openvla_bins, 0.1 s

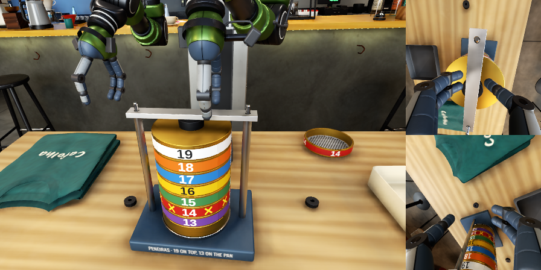R -241 -92 623, -7 95 31, 45 -25 85, 66, tips 0 -43 146, 12 40 147, -12 41 147. L 10 -57 475, 5 83 56, -12 56 -82, 38, tips 0 28 146, 12 -27 147, -12 -26 147. Base. Camera 485, -3 -88 -48

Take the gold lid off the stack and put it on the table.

128 128 128 128 128 128 134 128 128 128 128 128 128 128 128 128 128 130 129 128 128 128 59 128 127 128 128 129 128 128 129 128 128 128 128
